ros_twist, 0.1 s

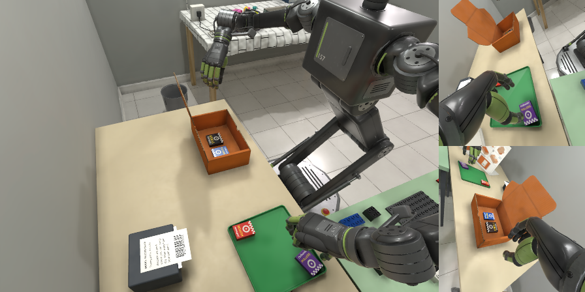R 436 -169 954, 9 11 -99, 65 75 14, 30, tips 15 24 125, 21 69 125, 4 69 126, -12 70 122, -27 72 109. L 411 432 863, 0 0 -100, -37 93 0, 66, tips 15 -6 124, 23 -87 126, 6 -87 126, -10 -40 66, -21 -39 59. Base. Camera 683 554 1415, -23 -65 -73, -94 33 1

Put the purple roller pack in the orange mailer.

right_twist: {linear: {x: 0.000, y: 0.000, z: 0.000}, angular: {x: 0.00, y: 0.00, z: 0.00}}
right_gripper: {position: 0.030}
right_thumb: {thumb_x: 0.000, thumb_y: 0.000, thumb_z: 0.000}
right_index: {index_x: 0.000, index_y: 0.000, index_z: 0.000}
right_middle: {middle_x: 0.000, middle_y: 0.000, middle_z: 0.000}
right_ring: {ring_x: 0.000, ring_y: 0.000, ring_z: 0.000}
right_little: {little_x: 0.000, little_y: 0.000, little_z: 0.000}
left_twist: {linear: {x: -0.017, y: 0.065, z: -0.064}, angular: {x: 0.00, y: -0.01, z: -0.22}}
left_gripper: {position: 0.066}
left_thumb: {thumb_x: 0.000, thumb_y: 0.000, thumb_z: 0.000}
left_index: {index_x: 0.000, index_y: 0.000, index_z: 0.000}
left_middle: {middle_x: 0.000, middle_y: 0.000, middle_z: 0.000}
left_ring: {ring_x: 0.000, ring_y: 0.000, ring_z: 0.000}
left_little: {little_x: 0.000, little_y: 0.000, little_z: 0.000}
cmd_vel: {linear: {x: 0.000, y: 0.000}, angular: {z: 0.00}}
